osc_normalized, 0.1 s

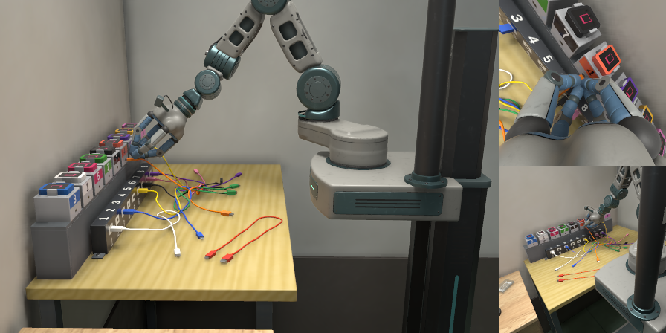R 630 -83 139, 71 28 -65, 32 -95 -6, 8, tips 0 -17 158, 7 0 158, 0 10 160, -8 0 158. Base. Camera 267 1257 479, 5 -96 -27, -100 -5 0

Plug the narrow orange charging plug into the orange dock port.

[0.000, 0.000, 0.000, 0.000, 0.000, 0.000, 1.00, 0.000, 0.000, 0.000, 0.000, 0.000, 0.000, 0.000, 0.000, 0.000, 0.000, 0.000, 0.000, 0.000, 0.000, 0.000]
